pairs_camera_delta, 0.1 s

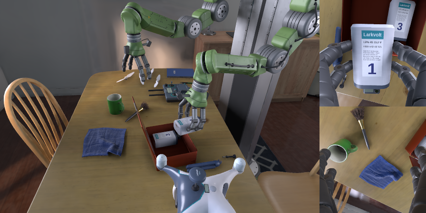R -110 -158 993, 0 84 54, 68 40 -62, 126, tips 18 -74 147, 18 74 147, -18 74 147, -18 -74 147. L 114 64 851, -21 86 47, -37 -51 77, 57, tips 18 35 146, 18 -37 146, -18 -38 147, -18 36 146. Camera 672, 0 -84 -54

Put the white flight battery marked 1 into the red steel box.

R: position x=+0 y=+0 z=+0 | L: position x=-42 y=+29 z=-16 rotation rx=-0.2 ry=+3.4 rz=+2.5 grip=-15 thumb thumb_x=+0 thumb_y=-30 thumb_z=-10 index index_x=+0 index_y=+44 index_z=-17 middle middle_x=+0 middle_y=+45 middle_z=-17 ring ring_x=+0 ring_y=-42 ring_z=-16
